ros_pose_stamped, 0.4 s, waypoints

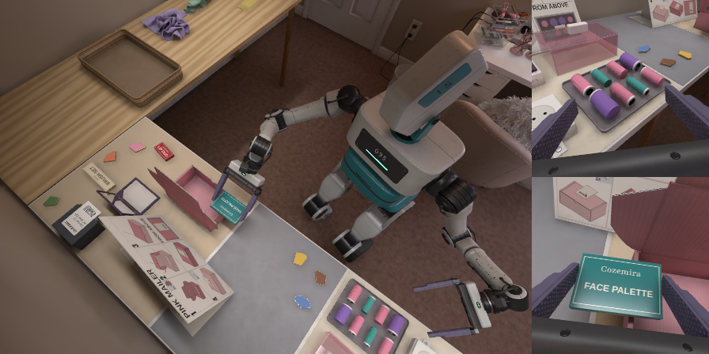R 628 -201 129, 67 21 -72, 30 -96 0, 119. L 298 460 108, 79 -43 -43, -37 -90 20, 128. Base. Camera 806 182 1132, -32 -36 -88, -81 59 6
right_pose: {position: {x: 0.6275, y: -0.2013, z: 0.1289}, orientation: {x: -0.916, y: -0.138, z: -0.372, w: 0.057}}
right_gripper: {position: 0.1193}
left_pose: {position: {x: 0.2981, y: 0.4598, z: 0.1079}, orientation: {x: 0.839, y: -0.111, z: 0.499, w: 0.188}}
left_gripper: {position: 0.1280}
base: {forward: 0.0000, left: 0.0000, turn_left: 0.000}

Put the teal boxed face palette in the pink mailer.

right_pose: {position: {x: 0.6876, y: -0.3310, z: 0.1168}, orientation: {x: -0.918, y: -0.128, z: -0.372, w: 0.053}}
right_gripper: {position: 0.1070}
left_pose: {position: {x: 0.2981, y: 0.4598, z: 0.1079}, orientation: {x: 0.839, y: -0.111, z: 0.498, w: 0.188}}
